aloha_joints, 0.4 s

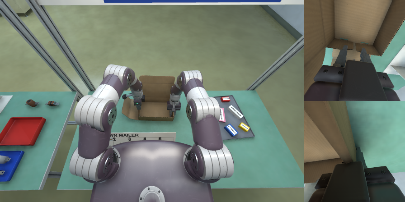R joints -4 72 14 73 3 40 2, 419 -155 22, -34 2 -94, -2 -100 -1, 15. L joints -13 47 37 70 0 26 -78, 470 96 86, -1 0 -100, -100 2 1, 43. Torso joints 887. Base. Head 0 58. Camera 5 1 888, 53 0 -85, 0 -100 0
[-0.225, 0.828, 0.651, 1.220, -0.005, 0.455, -1.364, 0.46, -0.068, 1.263, 0.248, 1.278, 0.060, 0.700, 0.035, 0.16, 0.887, 0.000, 0.000, 0.000, 0.001, 1.013]

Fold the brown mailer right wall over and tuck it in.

[-0.223, 0.843, 0.653, 1.212, 0.001, 0.450, -1.371, 0.47, -0.067, 1.271, 0.236, 1.266, 0.057, 0.777, 0.038, 0.13, 0.885, 0.000, 0.000, 0.000, 0.001, 1.011]
